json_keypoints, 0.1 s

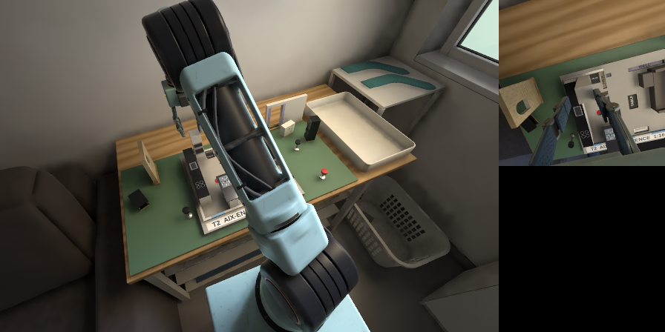R 626 91 202, 0 1 -100, 6 -100 -1, 52. Base. Camera -9 107 729, 58 -22 -78, -36 -93 0
{"arm": {"points": [626.0, 90.5, 321.9, 624.0, 126.9, 202.1, 628.3, 55.5, 201.6]}, "base": [0.0, 0.0, 0.000]}

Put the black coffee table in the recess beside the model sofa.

{"arm": {"points": [608.2, 128.6, 333.6, 603.4, 170.9, 213.7, 613.0, 86.9, 213.5]}, "base": [-0.1, 0.2, 0.000]}
